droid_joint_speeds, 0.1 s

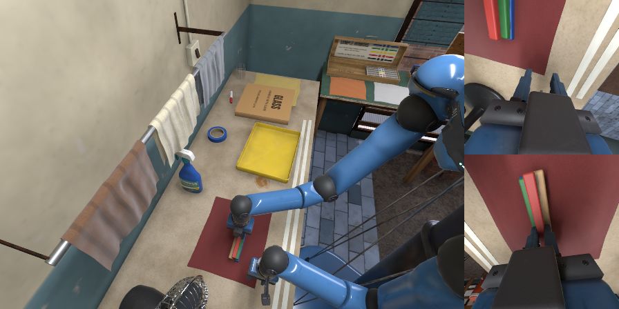R joints -29 28 71 0 -99 -59, 534 38 884, 0 0 -100, 100 -3 0, 15. L joints -5 -4 115 -1 -101 -87, 438 186 897, 17 0 -99, -98 3 -17, 40. Torso joints 736. Base. Camera 449 448 1845, 18 -64 -75, -97 -26 -1

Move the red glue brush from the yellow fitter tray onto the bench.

[0.00, 0.01, -0.05, 0.00, 0.04, 0.00, 1.00, 0.00, 0.00, 0.00, 0.00, 0.00, 0.00, 0.57, 0.000, 0.000, 0.000, 0.00]
